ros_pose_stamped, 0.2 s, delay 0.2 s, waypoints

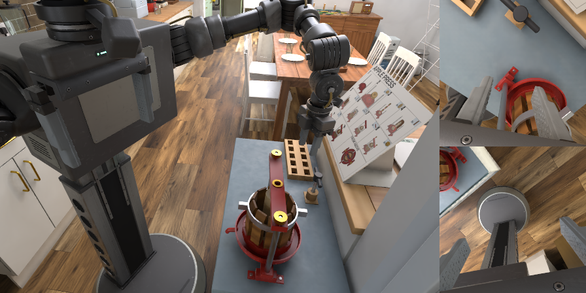R 341 -183 1316, 0 0 -100, 0 -100 0, 110. L 508 344 1034, 0 0 -100, 77 -63 0, 48. Base. Camera 607 -345 1502, -42 68 -60, 85 53 1
right_pose: {position: {x: 0.3414, y: -0.1828, z: 1.3161}, orientation: {x: -1.000, y: 0.000, z: -0.001, w: 0.001}}
right_gripper: {position: 0.1100}
left_pose: {position: {x: 0.5081, y: 0.3438, z: 1.0341}, orientation: {x: 0.903, y: 0.429, z: -0.002, w: 0.002}}
left_gripper: {position: 0.0480}
base: {forward: 0.0000, left: 0.0000, turn_left: 0.000}

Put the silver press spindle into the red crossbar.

right_pose: {position: {x: 0.3419, y: -0.1839, z: 1.3162}, orientation: {x: -1.000, y: 0.000, z: -0.001, w: 0.001}}
left_pose: {position: {x: 0.5482, y: 0.3927, z: 0.9641}, orientation: {x: 0.669, y: 0.743, z: 0.002, w: 0.001}}
base: {forward: -0.0002, left: 0.0000, turn_left: 0.001}
